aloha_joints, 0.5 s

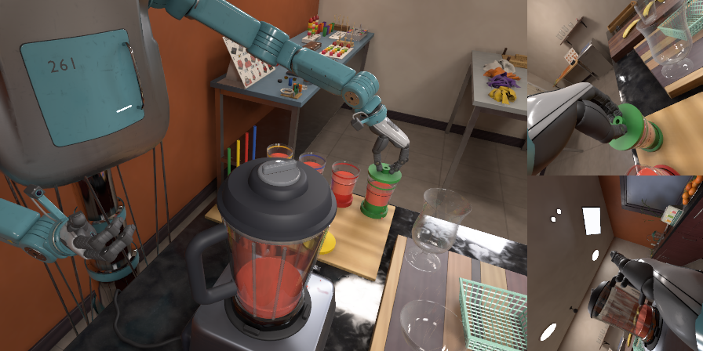R joints -15 13 -24 98 19 39 90, 382 -105 298, 46 73 51, 82 -57 8, 0, tips 65 95 80, 23 80 105, 5 84 111. L joints 40 50 -41 62 37 -51 40, 543 524 155, 0 1 -100, -87 -50 0, 13, tips 16 -32 124, 21 -62 125, 4 -60 124. Torso joints 570. Base. Camera 793 -310 651, -51 65 -56, 76 64 5
[0.697, 0.876, -0.709, 1.082, 0.653, -0.887, 0.703, 0.14, 0.016, -0.032, 0.124, 0.021, -0.062, 0.125, 0.004, -0.060, 0.124, -0.258, 0.220, -0.419, 1.717, 0.335, 0.684, 1.569, 0.00, 0.065, 0.095, 0.080, 0.023, 0.080, 0.105, 0.005, 0.084, 0.111, 0.570, 0.000, 0.000, 0.000]

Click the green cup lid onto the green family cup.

[0.691, 0.829, -0.714, 0.993, 0.644, -0.823, 0.680, 0.00, 0.017, -0.046, 0.119, 0.020, -0.051, 0.122, 0.004, -0.058, 0.123, -0.255, 0.218, -0.419, 1.714, 0.335, 0.681, 1.568, 0.00, 0.064, 0.096, 0.080, 0.023, 0.080, 0.105, 0.005, 0.085, 0.111, 0.570, 0.000, 0.000, 0.000]
